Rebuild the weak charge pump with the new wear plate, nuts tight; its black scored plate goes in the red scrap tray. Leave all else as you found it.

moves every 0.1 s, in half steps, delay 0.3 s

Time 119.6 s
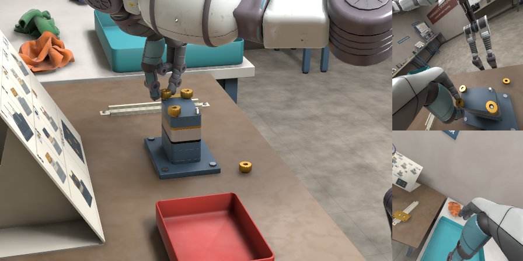C524 R517539702500600500401500488119t521486652i530630654m506630655e634481777 L488615561499600501431500428010t521464654i523423655m508446593e568565505

L499498496500420500500t503484496m500500496
L499498496501410502500m500500496
L499498496501406502500t505485496m500500496
L502498496501406502500
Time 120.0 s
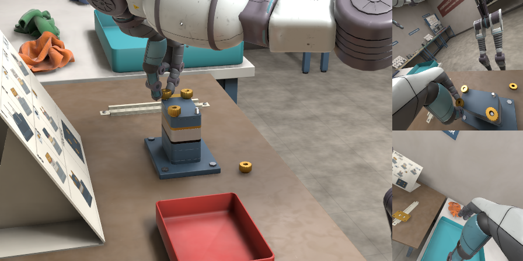C524 R517539702500600500401500488119t521486652i530630654m506630655e634481777 L488616561500600500456500410007t519462652i524424655m509446587e575569497

L502498496502406503500m500500496e575522440
L502498496502408503500
L503498498502410503500t505484496m500499497
L504498499502410503500e554548491
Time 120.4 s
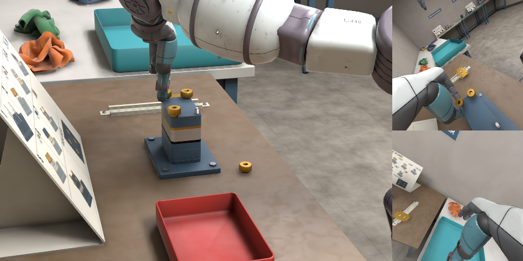C524 R517538702500600499401500488119t521486652i530630654m506630655e634481778 L487615560501600499520499402007t519462653i524424655m509446583e589575485

L503498500500410503500
L503500500500422503500e529546515
L501498502500440503500
L502500503500464503500
